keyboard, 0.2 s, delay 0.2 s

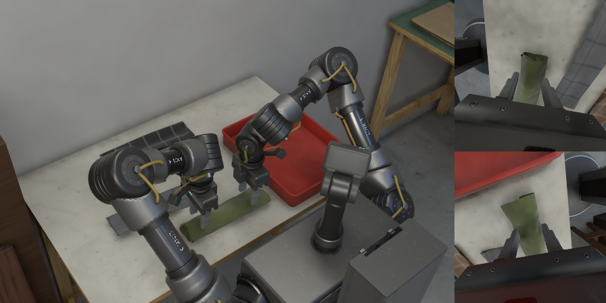R 97 1151 1038, 0 100 0, 54 0 -84, 46. L -36 1148 951, 0 100 0, -54 0 84, 46. Base. Camera 1212, 2 69 72, 100 -3 0

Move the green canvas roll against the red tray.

R> a1 f6 s1 L> d1 f6
